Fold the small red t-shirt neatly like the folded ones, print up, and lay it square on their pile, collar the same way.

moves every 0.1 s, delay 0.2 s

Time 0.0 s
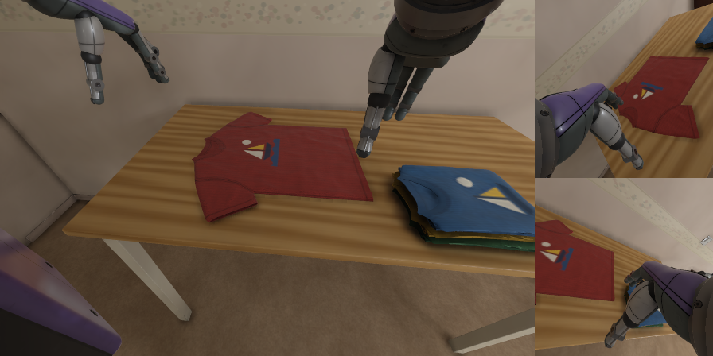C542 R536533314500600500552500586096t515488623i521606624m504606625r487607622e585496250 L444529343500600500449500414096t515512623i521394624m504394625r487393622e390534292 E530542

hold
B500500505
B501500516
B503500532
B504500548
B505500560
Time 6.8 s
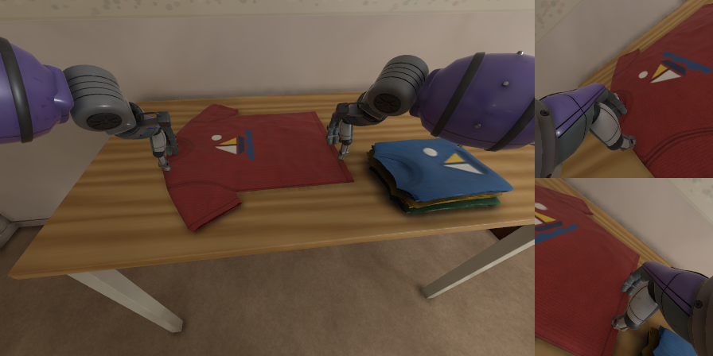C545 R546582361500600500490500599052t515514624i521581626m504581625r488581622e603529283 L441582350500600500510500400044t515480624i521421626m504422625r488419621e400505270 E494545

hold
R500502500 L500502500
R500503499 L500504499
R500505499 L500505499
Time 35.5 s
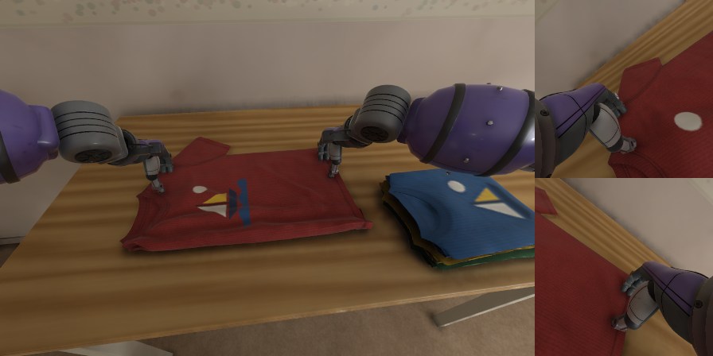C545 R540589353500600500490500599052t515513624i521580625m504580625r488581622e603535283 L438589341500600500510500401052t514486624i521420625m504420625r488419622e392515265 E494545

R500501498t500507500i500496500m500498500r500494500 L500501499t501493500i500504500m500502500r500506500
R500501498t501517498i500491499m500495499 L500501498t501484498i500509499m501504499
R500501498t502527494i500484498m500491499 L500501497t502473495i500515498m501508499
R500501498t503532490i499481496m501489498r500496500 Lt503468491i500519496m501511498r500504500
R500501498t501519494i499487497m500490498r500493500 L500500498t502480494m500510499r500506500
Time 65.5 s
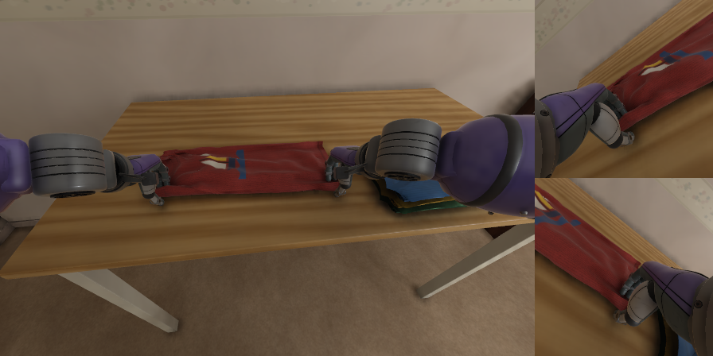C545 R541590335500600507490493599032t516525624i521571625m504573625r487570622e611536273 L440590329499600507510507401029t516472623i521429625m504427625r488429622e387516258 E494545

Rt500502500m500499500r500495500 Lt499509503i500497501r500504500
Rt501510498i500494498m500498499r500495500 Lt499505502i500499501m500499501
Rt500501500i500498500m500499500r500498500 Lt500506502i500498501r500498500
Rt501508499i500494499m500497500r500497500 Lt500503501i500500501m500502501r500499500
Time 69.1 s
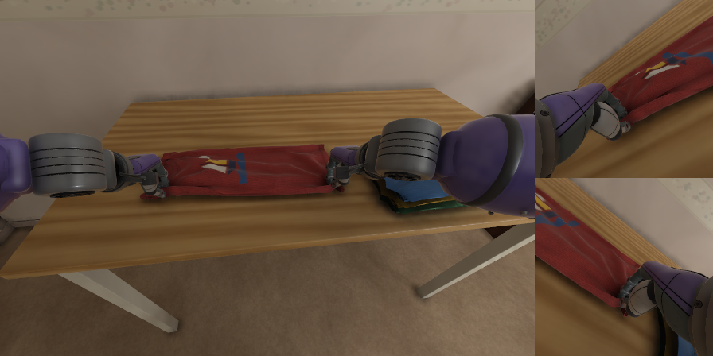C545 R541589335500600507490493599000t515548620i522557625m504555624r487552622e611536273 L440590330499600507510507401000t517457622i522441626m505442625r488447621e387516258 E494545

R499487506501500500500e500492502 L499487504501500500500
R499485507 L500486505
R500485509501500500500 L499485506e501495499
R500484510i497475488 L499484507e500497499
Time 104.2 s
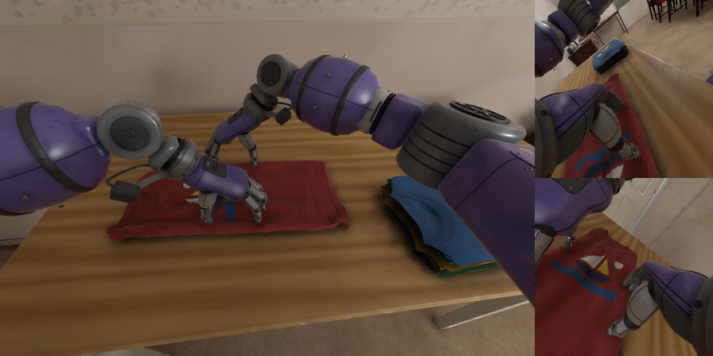C545 R481585349499600500400499492079t515500625i521595626m504594625r488595622e559540304 L484585309502600500400502492080t515501625i521406626m504406625r487405622e397541271 E494545

R500506500 L500506500
R500505500 L500506500
R500505500 L500505500
R500504500 L500503500
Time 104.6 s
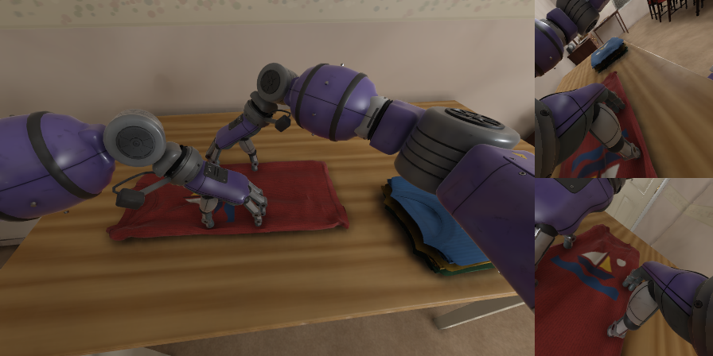C545 R481588349499600500400499492080t515500625i521595625m504594625r488595622e558541304 L484588309502600500400502492080t515501625i521406626m504406625r487405622e397543271 E494545

L500502500
Rt500499499
hold
Ri500499500
Rt500501500i500498500 Li500499500m500501500
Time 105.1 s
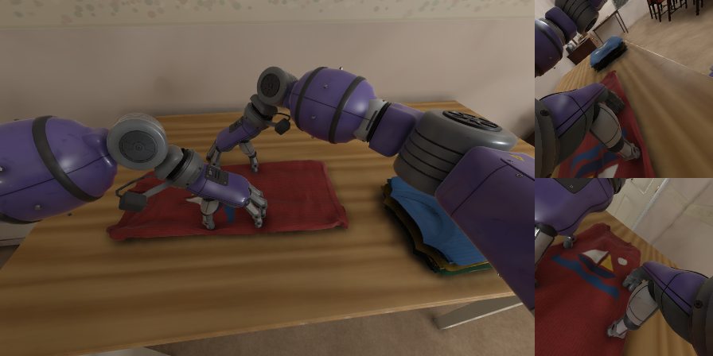C545 R481590349499600500400499492080t515500625i521595625m504594625r488595622e558542304 L484590309502600500400502492080t515501624i521406626m504406625r487405622e397544271 E494545

Rt500502500i500497500m500498500r500497499 Lt500498500r500505500
L500502500t500489501i500505501m500503500r500506500
R500502500t500502501m500498500 Lt501480501i500511501m500506500
Rt500504501i500497501r500498500 Lt501476500i500513501m500507500
Rt500505501r500496501 L500502500500500500500t502471497i499516500m500509500r500502500
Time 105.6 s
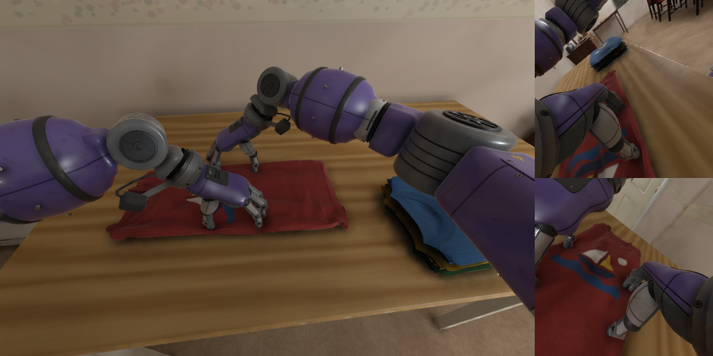C545 R481590349499600500400499492078t515500624i521593625m504593625r488593621e558542304 L484590309502600500400502492079t515499624i521406626m504406625r487408622e397544271 E494545

Rt500510500i500495500m500498500r500494501 Lt501479496i500512498m500508499r500505500
Rt501517500i500491500m500496500 Lt501488497i500510498m500511499r500510500
Rt501524499i500487500m500494500 Li500510498m500513499r500515500
Rt501518499m500494500r500497500 Lt500502500i500505499m500509500r500515500
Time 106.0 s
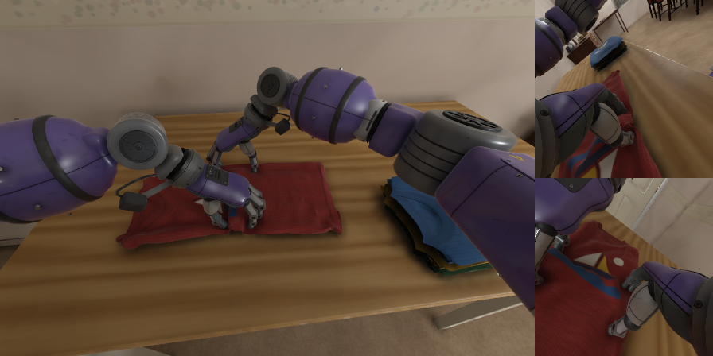C545 R481590349499600500400499492073t515503625i521590626m504592625r488589622e558542304 L484590309502600500400502492037t516471623i520422626m504416625r488412622e397544271 E494545

Rt500509499i500494500m500495500r500496500 Lt499504501i500502500r500510500
Rt500498500i500500499m500499500r500498500 L500501500t499510502i500495501m500497501r500499500
Rt499488501i500505500m500502500r500503500 Lt499519502i500487501m500489501r500488500
Rt499484501i500508500m500504500r500505500 Lt500523502i500483501m500485501r500483500
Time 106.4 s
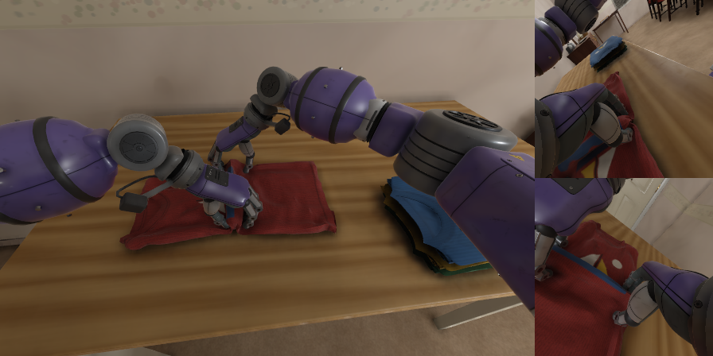C545 R481590349499600500400499492045t516523624i521580626m504585625r488584622e558542304 L484590309502600500400502492026t516470622i521430624m504428624r488429622e397544271 E494545

Rt499484500i500508500 Lt500521501i500485500m500486501
Rt500486499i500507500 Lt500516500i500489499m500489500
Rt500490499 Lt500511499
Rt501493499i500503500 Lt500508499i500499500m500495500r500499500
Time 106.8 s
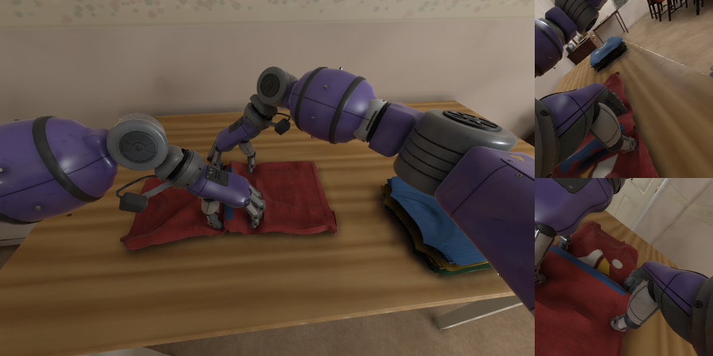C545 R481590349499600500400499492062t515510625i521586626m504588625r488588622e558542304 L484590309502600500400502492061t515490625i521414626m504414625r487414622e397544271 E494545

Rt500501500i500498500m500498500r500499500 Lt500499500i500504500m500502500r500501500
Rt501512501i500496500m500497500r500496500 Lt501490501i500506501r500504500
Rt501524500i500489500m500494500 Lt501475499i500513500m500507499
Rt502533496i500483499m500491499r500496500 Lt502462495i500519499m500510499
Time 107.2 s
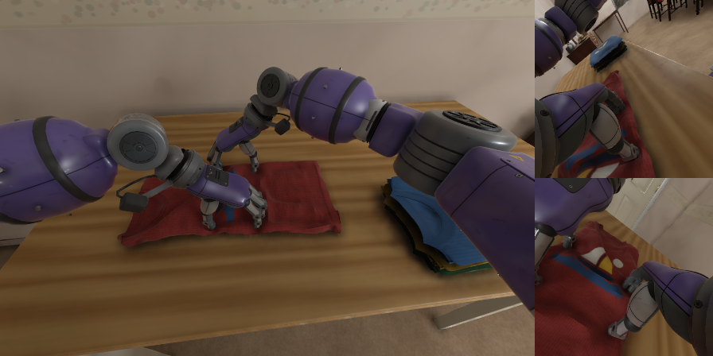C545 R481590349499600500400499492072t515502624i521589626m504588625r488588622e558542304 L484590309502600500400502492075t515499624i521410625m504409625r487412622e397544271 E494545

Rt502528496i500485499m500491499r500495500 Lt503462492i500521498m500512499r500504500
Rt501515497i500488499m500490499r500491500 Lt502476494i500517497m500513499r500509500
Rt500503500m500491500r500487500 Lt500495499i500509498m500511499r500514500
Rt499497501i500496500m500494500 Lt499504502i500505499m500507500r500513500
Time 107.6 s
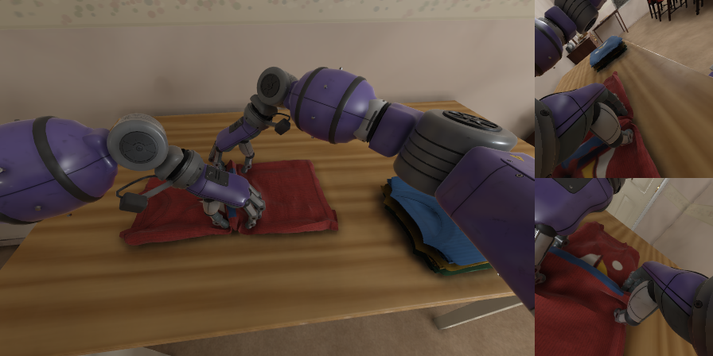C545 R481590349499600500400499492027t517534621i521574625m504578624r488582622e558542304 L484590309502600500400502492020t517461619i521431624m504422624r488417622e397544270 E494545

Rt499491502i500502500m500500501r500497500 Lt499511504i500498501m500500501r500504500
Rt499483503i500508501m500507501r500507500 Lt499521504i500489502m500492502r500493500
Rt499480503i500511501m500511501r500512500 Lt499525504i500483502m500488502r500487500
Rt499482501i500511500 Lt499523502i500484501m500489501
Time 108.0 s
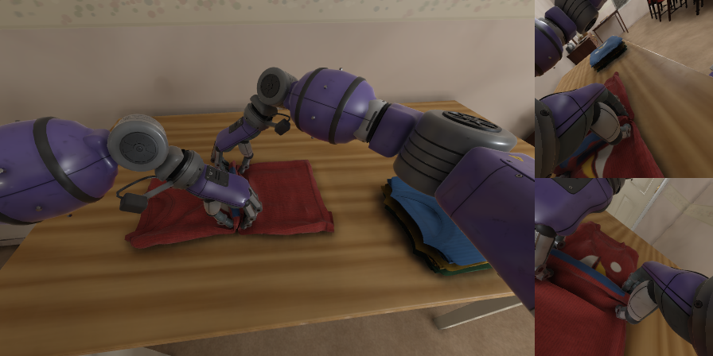C545 R481590349499600500400499492024t516532622i521571625m504571625r488571622e558542304 L484590309502600500400502492016t516463621i521435624m504430624r488430622e397544270 E494545

Rt499485500i500509500 Lt500518500i500488500m500492500
Rt500488500i500506500 Lt500513500i500493500m500495500
Rt500491500i500504500 Lt500510500
Rt501500500i500498500m500498500r500498500 Lt500499500i500502500m500502500r500502500
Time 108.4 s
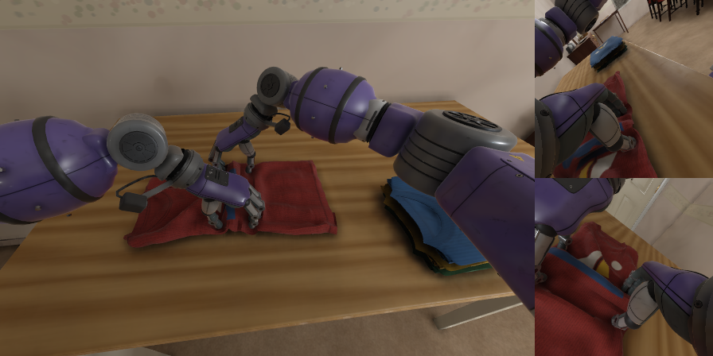C545 R481590349499600500400499492054t515513624i521582625m504582625r488582622e558542304 L484590309502600500400502492055t515487624i521417625m504418625r487418622e397544271 E494545

Rt501511500i500496500r500495500 Lt501490500i500504500m500502500r500503500
Rt501524497i500489499m500494499 Lt502474497i500512499m500506499
Rt502535493i500483498m500492498 Lt503461491i500519497m500510498
Rt502532492i500483497m500490498r500496500 Lt503460488i500522496m500513498r500504500
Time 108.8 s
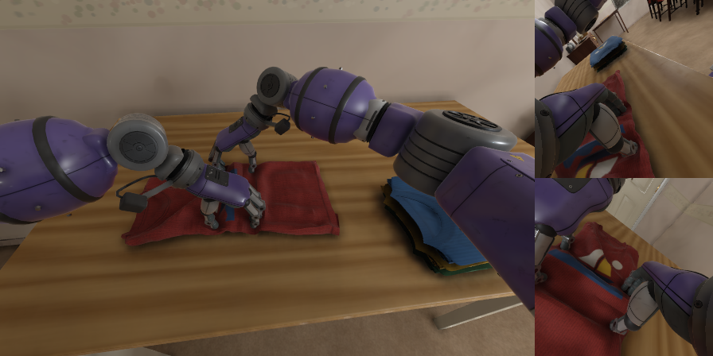C545 R481590349499600500400499492058t515509624i521583625m504581626r488581622e558542304 L484590309502600500400502492060t515492624i521416625m504417625r488419622e397544271 E494545

Rt501515496i500489498m500492499r500493500 Lt502478493m500512499r500508500
Rt500500501i500496500m500494500r500491500 Lt500497501i500507500m500508500r500511500
Rt499494503i500499501m500498501r500494500 Lt500503503i500504500m500503501r500507500
Rt499487504i500504501m500503501r500501500 Lt499513505i500498501m500498501r500500499
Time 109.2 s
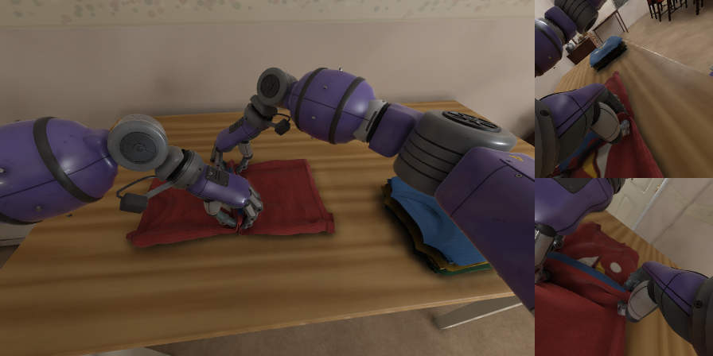C545 R481590349499600500400499492012t517542619i521567623m504571623r488575622e558542304 L484590309502600500400502492008t517454617i521434623m504429623r488423622e397544270 E494545

Rt499481504i500508501m500507501r500506500 Lt498522505i500491501m500493501r500494500
Rt499481503i500509501m500507501r500507500 Lt498523504i500489501m500492501r500493500
Rt499483502i500509501 Lt499520502i500489501m500492501
Rt499487501i500506501 Lt500515501i500492501m500494501
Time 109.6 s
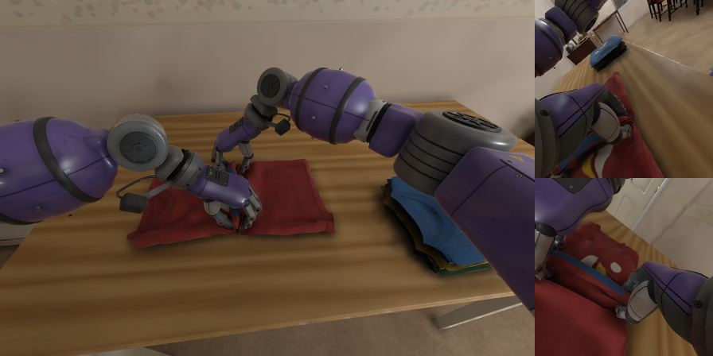C545 R481590349499600500400499492025t516531623i521569624m504572625r488572622e558542304 L484590309502600500400502492020t516466622i521432624m504430624r487428621e397544270 E494545

Rt500490500i500505501 Lt500512501
Rt500496500r500499500 Lt500505500i500497500r500501500
Rt501504500i500499500m500499500r500495500 Lt500497500i500501500r500504500
Rt501514499i500493499m500497499 Lt501484498i500507499m500503499
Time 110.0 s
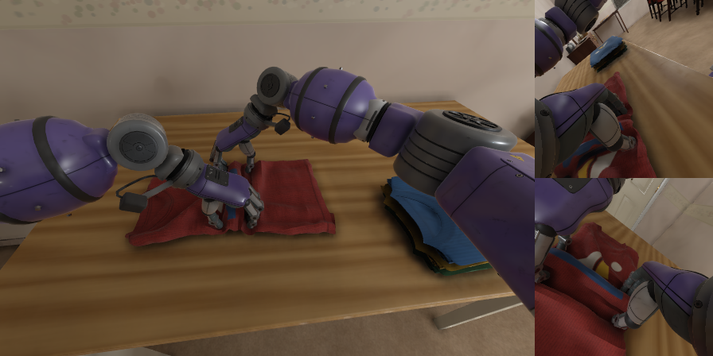C545 R481590349499600500400499492047t515515624i521578625m504576625r488577622e558542304 L484590309502600500400502492049t515486624i521421626m504422625r487423622e397544271 E494545

Rt502524496i500488498m500494499 Lt502471494i500515498m500508498
Rt502529492i500485497m500493498 Lt504460487i499521495m500511497
Rt502525492i500486497m500492498r500497500 Lt504467487i499520495m500512498r500503500
Rt501510497i500492498m500494499r500495500 Lt502486495i500511497r500506500
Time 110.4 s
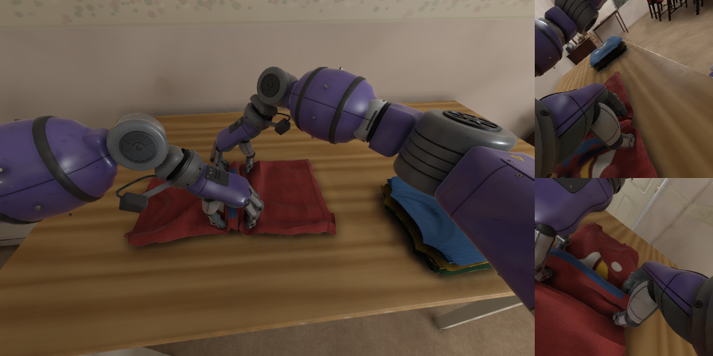C545 R481590349499600500400499492033t516526623i521573625m504574625r488572622e558542304 L484590309502600500400502492033t515473623i521427625m504425624r488427622e397544271 E494545

Rt500500502i500496500r500494500 Lt500498501i500506500m500504501r500507500
Rt499496502i500498500m500498501r500495500 Lt500502502i500504500r500506500
Rt499496502i500499501r500496500 Lt500503502i500503500m500502501r500503500
Rt499496502m500499501r500496499 Lt499508503i500499500m500500501r500499500
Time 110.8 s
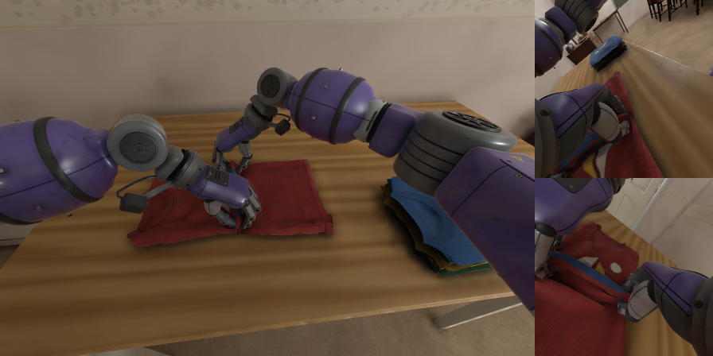C545 R481590349499600500400499492010t517541620i521565623m504566623r488568622e558542304 L484590309502600500400502492007t517456619i521436624m504433623r488432622e397544270 E494545

Rt500495502i500500501 Lt499514504i500496501m500498501r500497500
Rt500496502 Lt499514503r500497500
Rt500496501r500498500 Lt499513502i500496501m500497501
Ri500501500 Lt500508501i500499501m500500501r500501500
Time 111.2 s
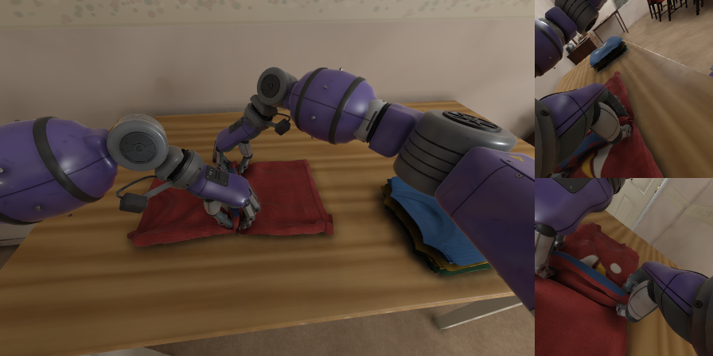C545 R481590349499600500400499492014t516536622i521564625m504565625r488563621e558542304 L484590309502600500400502492015t515464622i521435624m504434625r487433622e397544270 E494545

Rt500497501r500499500
Rt500496501r500503500 Lt500497500i500501500r500505500
Rt499494501i500502501m500501501r500505500 Lt501490498i500503499m500501499
Rt499496501r500503500 Lt501487497i500505498m500502498r500504500
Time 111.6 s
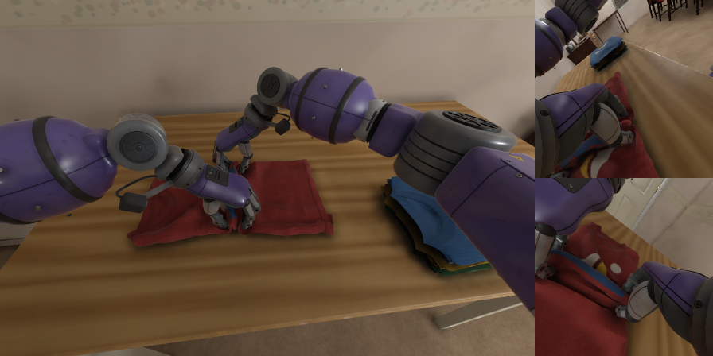C545 R481590349499600500400499492016t516534623i521564625m504565625r488561621e558542304 L484590309502600500400502492027t515474624i521433626m504433625r488433622e397544271 E494545

Rt500499500r500499500 Lt502481494i500509497m500505498
Rt500505499i500499499m500498499r500496500 Lt502482494i500510497m500505499
Rt501509498i500496499m500497499
Rt501509498 Lm500504499r500502500
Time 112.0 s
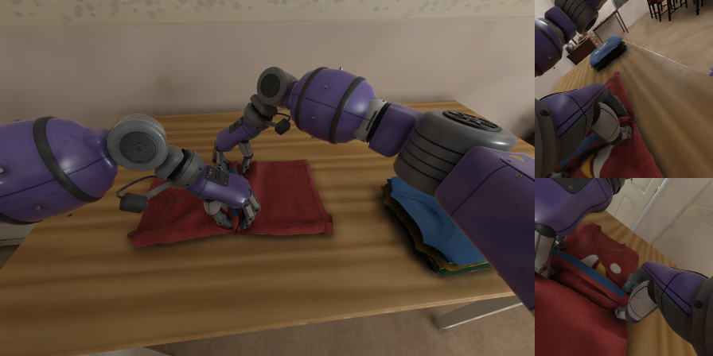C545 R481590349499600500400499492019t515531624i521565625m504566625r488565621e558542304 L484590309502600500400502492011t516462621i521437624m504435624r487437622e397544271 E494545

Rt501514495i500492498m500496498 Lt502485494i499510497m500505498
Rt502519493i499489497m500494498 Lt502486494r500502500
Rt503526488i499484494m500491497r500499500 Lt503479490i499515495m501507498r500502500
Rt503526487i499484494 Lt503478490m501508498
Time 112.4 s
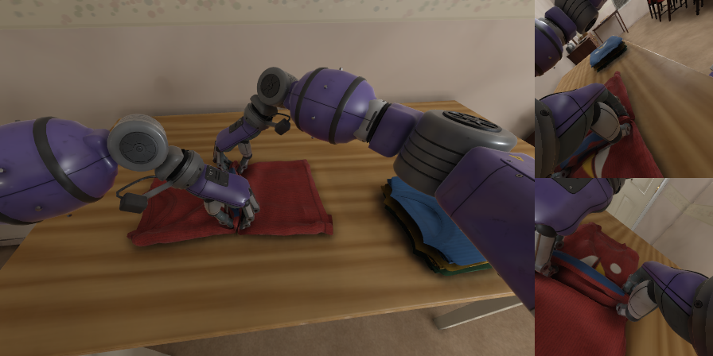C545 R481590349499600500400499492009t516539622i521562624m504563624r488561621e558542304 L484590309502600500400502492006t516459621i521439624m504437624r487439622e397544270 E494545

Rt504530483i499480492m501490496r500498500 Lt504472485i500519493m501510497
Rt505531483m501489496r500498500 Lt505470483i499520492m500511496r500502500
Rt505531482i500479492 Lt505469483i499521492
Rt505532482i501478492m500489496r500498500 Lt505469482i499521491m500512495r500503500
R500501501t505533481i500478491m500488495 Li500522491
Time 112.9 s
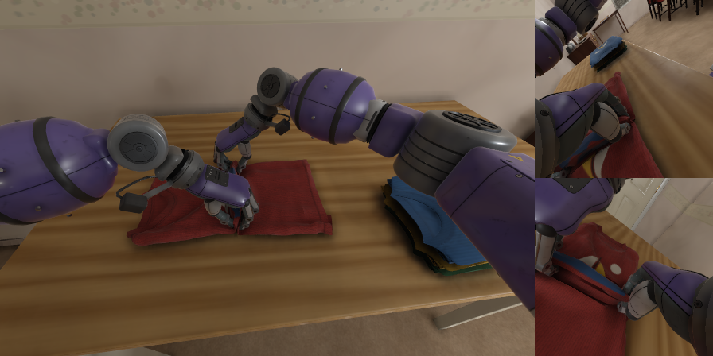C545 R481590349499600500400499492006t515541622i519562624m504562624r488560621e558542304 L484590309502600500400502492005t516458621i521439624m504438624r487440622e397544270 E494545

Rr500498500 Lt505468481i498523490m501513495r500503499
Rt504534480i496478490m500487495r500498500
hold
Rm501488495
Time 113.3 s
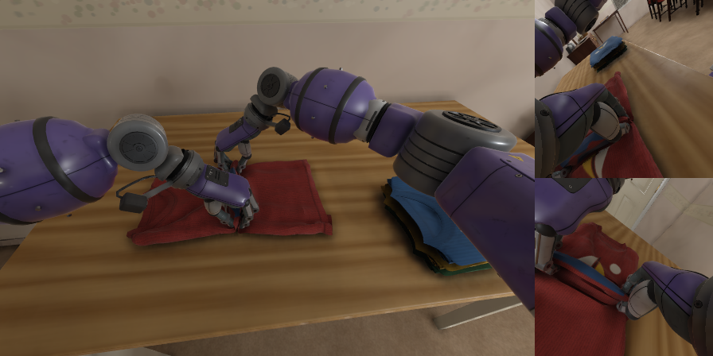C545 R481590349499600500400499492006t516541622i521561625m504561624r488558622e558542304 L484590309502600500400502492004t514458621i519439624m504439624r487442622e397544271 E494545

hold
Ri504477491r500499500
hold
Rm501488495
Rt507535480
hold
R500499500 L500499500
R500496500r500499500 L500496500
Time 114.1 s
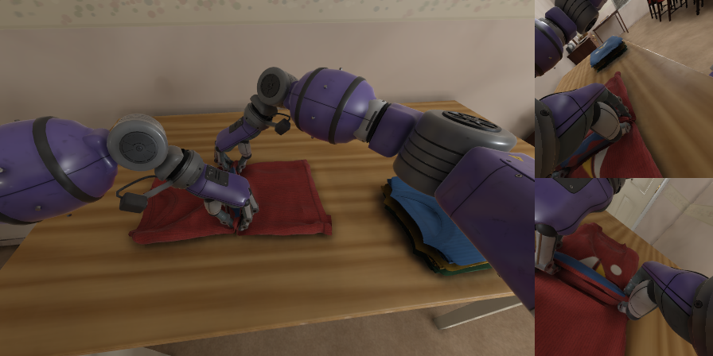C545 R481590349499600500400499492005t514541622i516561624m504560625r488556622e558542304 L484590309502600500400502492004t516458622i524441624m505438625r487443622e397544270 E494545

R500493501i504476490m501487495 L500493500r500502500
R500490501 L500490500t505467481m500514494
R500488500 L500488500
R500488500t507536479 L500488499
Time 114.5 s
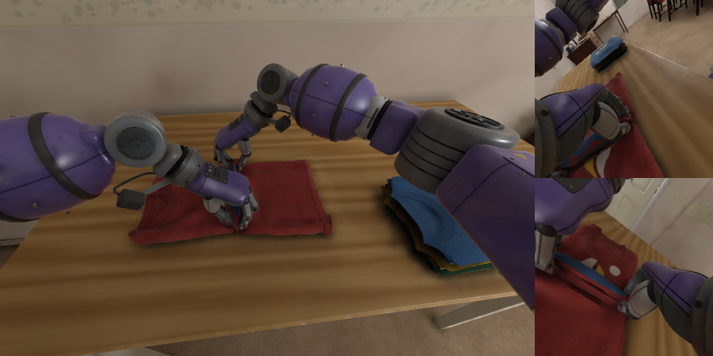C545 R481588349499600500400499492005t514540622i516561624m504560625r488556622e558541304 L484588309502600500400502492004t516458622i525441624m504438625r487443622e397543271 E494545

R500486500 L500487499
R500485500 L500486500
R500485500 L500485500e500490502
R500485500 L500485500
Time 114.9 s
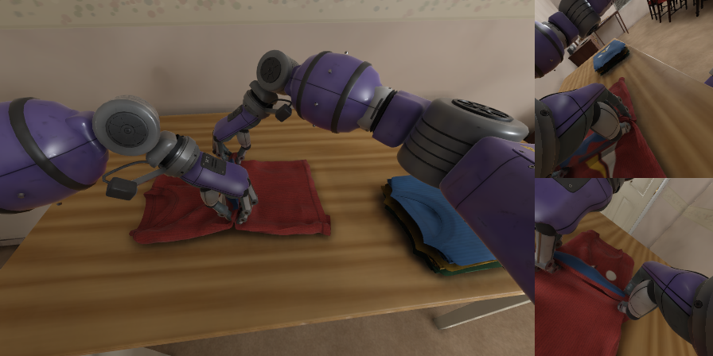C545 R481581349499600500400499492005t514540622i516561625m504560625r488556622e559538304 L484581309502600500400502492003t516458622i525441625m504438625r487444622e397540271 E494545

R500484500 L500484500
R500484501r500499500 L500484500
R500485501m501487494 L500484500
R500486500 L500485500
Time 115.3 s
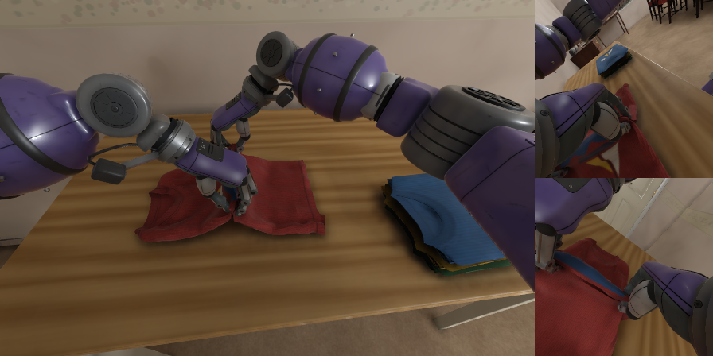C545 R481575349499600500400499492005t514540622i516561625m504560625r488556622e559535304 L484575309502600500400502492003t516458622i525441625m504438625r487444622e397537271 E494545

R499486500 L500486500
R499486500 L501486500
R500488500 L501488499
R501488500 L500489500
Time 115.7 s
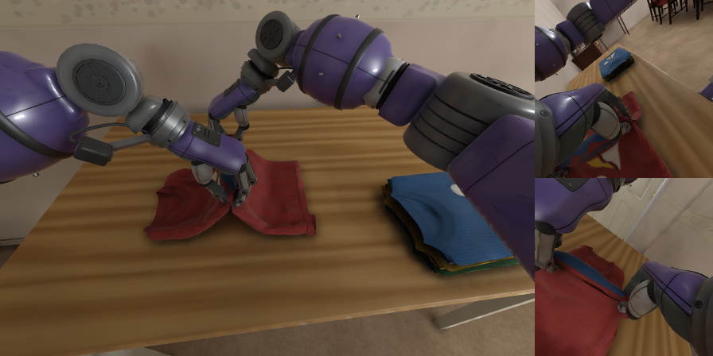C545 R481569349499600500400499492005t514540623i516561625m504560625r488555622e558532305 L484569309502600500400502492003t516458622i525441625m504438625r487444622e397535272 E494545

R500490501 L500490500
R500492501 L500491500
R500495500 L500495500
L500498500
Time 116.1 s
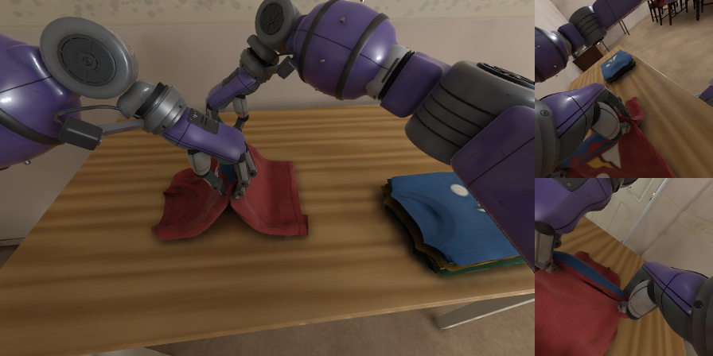C545 R481564349499600500400499492005t514540623i516561625m504560625r488555622e557529305 L484564309502600500400502492003t516458622i525441625m504438625r487444622e397532273 E494545

hold
hold
R500496500 L500496500
R500492500 L500492500
R500489500 L500489500e501491501
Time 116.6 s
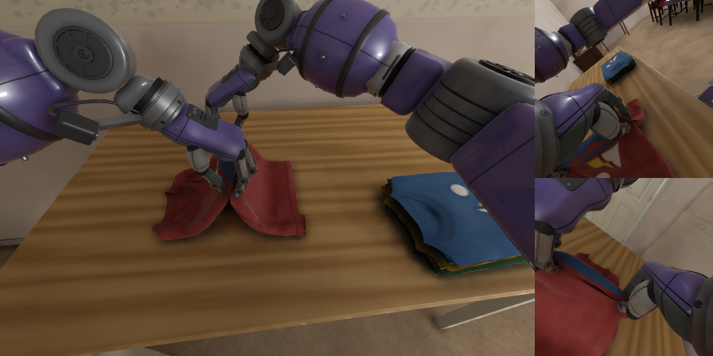C545 R481563349499600500400499492005t514540623i516561625m504560625r488555622e557529305 L484563309502600500400502492003t516458622i525441625m504438625r487444622e397532273 E494545

R500488500 L500488499
R499486500 L500487499500499501500
R499486500 L500486500
R500484499500499500500 L500484500
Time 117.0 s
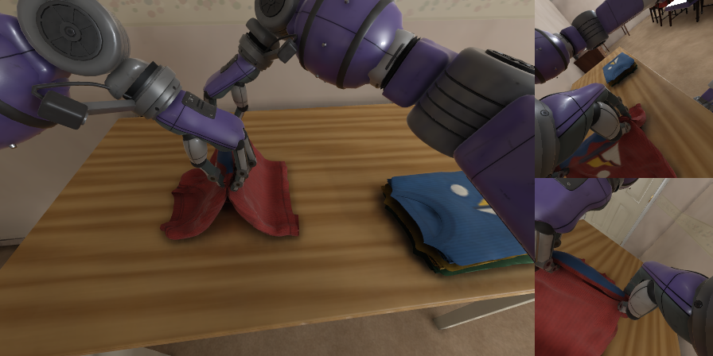C545 R481559349499600500400499492005t514540623i516561625m504560625r488555622e557526305 L484559309502600500400502492003t516458622i525441625m504438625r487444622e398529273 E494545

R500484499 L500483499
R499483499 L500482498500499500500
R499482499 L500483498
R499482498500500499500 L500482498
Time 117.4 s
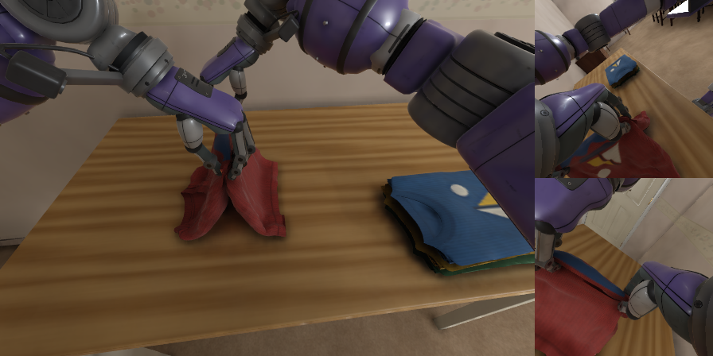C545 R481552349499600500400499491005t514540623i516561625m504560625r488555622e556523305 L484552308501600500400501491003t516458622i525441625m504438625r487444622e398526274 E494545

R499481498 L500482498500500501500
R499482498500499500500 L500482499
R500481498 L500481498500499500500e502487500
R499481497 L500481497500499500500
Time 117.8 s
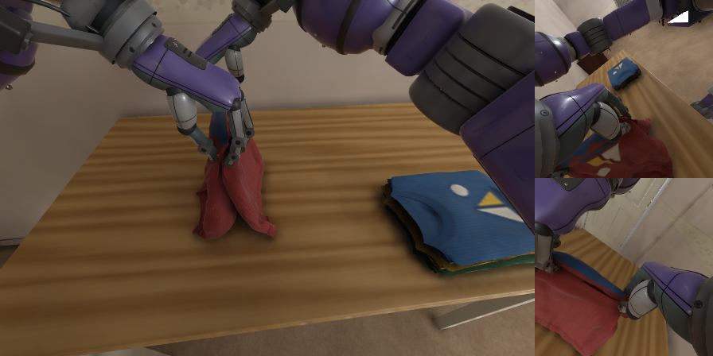C545 R480544348500600500400500491005t514540623i516561625m504560625r488555622e554518304 L484544308500600500400500491003t516458622i525441625m504438625r487444622e399523274 E494545

R499481497 L500481497
R499482496 L501482496
R500484495 L500483495
R500483493 L500483493
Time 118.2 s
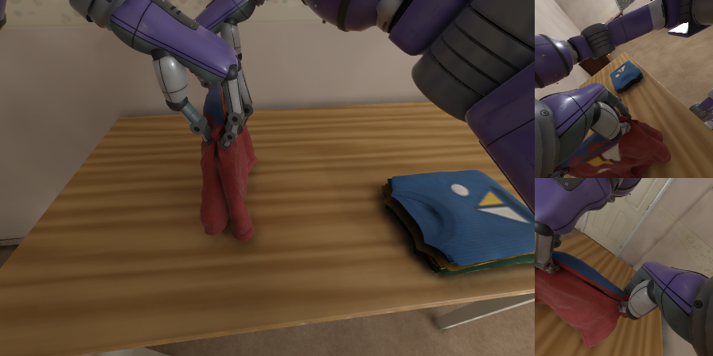C545 R480536347500600500401500490005t514540623i516561625m504560625r488555622e552514304 L484536307500600500401500490003t516458622i525441625m504438625r487444622e400517275 E494545

R500483492 L500484492
R500485492 L500485491
R500486491 L500485491
R500487491 L500487491
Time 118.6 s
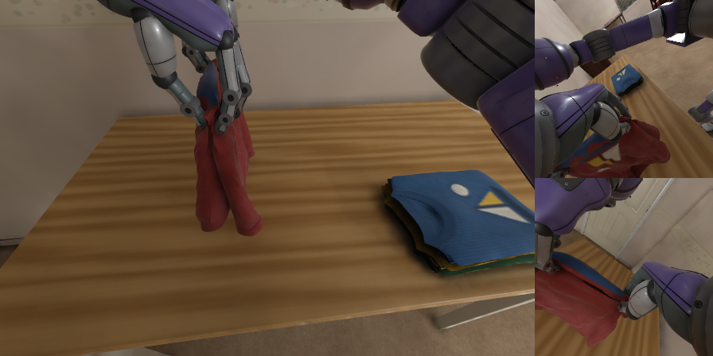C545 R480528343500600500401500490005t514540623i516561625m504560625r488555622e552509303 L484528303500600500401500490003t516458622i525441625m504438625r487444622e401513274 E494545

R500487491 L501487491
R500488492 L500489492e500491497
R500490493 L500490493
R500492494 L500492493
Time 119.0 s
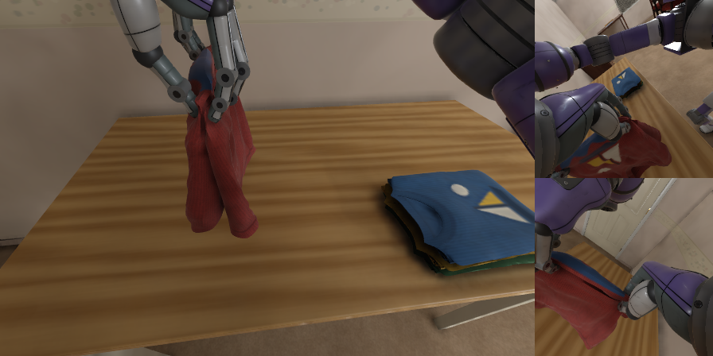C545 R480523340500600500401500490005t514540623i516561625m504560625r488555622e553507302 L484523300500600500401500490003t516458622i525441625m504438625r487444622e401511274 E494545

R500493495 L500493494
R501495497 L500495497
L500498499
R500500500
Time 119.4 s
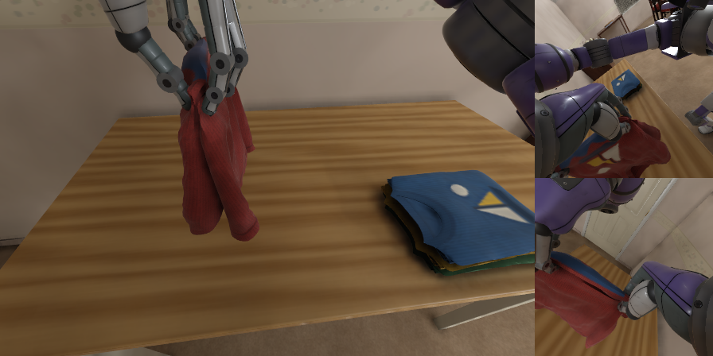C545 R480519337500600500401500490005t514540623i516561625m504560625r488555622e554505301 L484520297500600500401500490003t516458622i525441625m504438625r487444622e401508273 E494545

hold
hold
hold
hold
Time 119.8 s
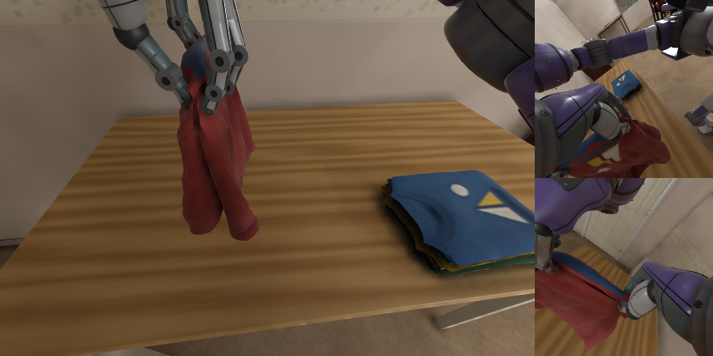C545 R480519337500600500401500490005t514540623i516561625m504560625r488555622e554505301 L484520297500600500401500490003t516458622i525441625m504438625r487444622e401508273 E494545

hold
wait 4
B499499500
B498495500
B498491500
